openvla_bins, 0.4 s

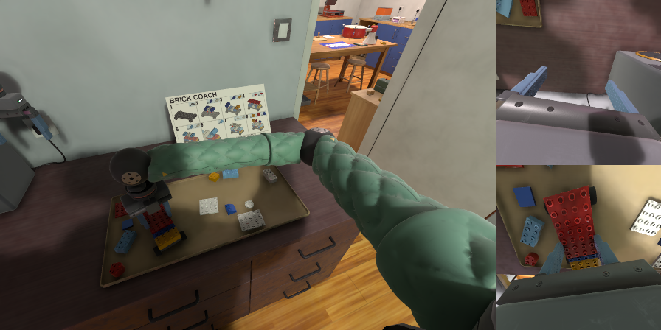R -270 159 619, -1 75 67, 78 -41 47, 57. L -653 -81 605, 0 75 66, -98 13 -16, 110. Camera 605, 1 -75 -66

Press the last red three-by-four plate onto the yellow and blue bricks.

129 127 127 128 128 128 166 128 128 127 128 128 128 255
